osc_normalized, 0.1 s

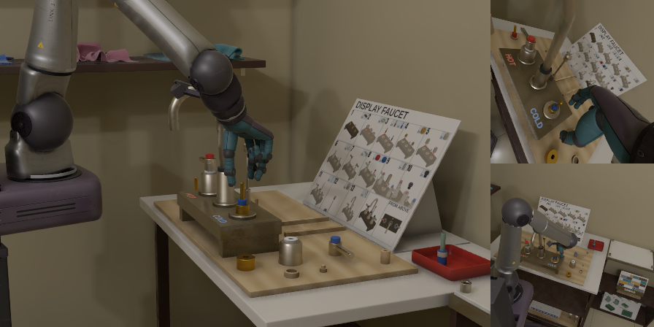R 380 -209 170, 0 0 -100, 94 34 0, 55, tips 15 12 125, 23 82 126, 6 82 126, -10 40 66, -21 39 59. Base. Camera -380 -1370 479, 54 82 -20, 84 -55 0

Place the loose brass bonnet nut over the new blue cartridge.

[-0.052, -0.091, -0.108, 0.000, 0.000, 0.000, -0.15, 0.000, 0.000, 0.000, 0.000, 0.000, 0.000, 0.000, 0.000, 0.000, 0.000, 0.000, 0.000, 0.000, 0.000, 0.000, 0.000, 0.000, 0.000]
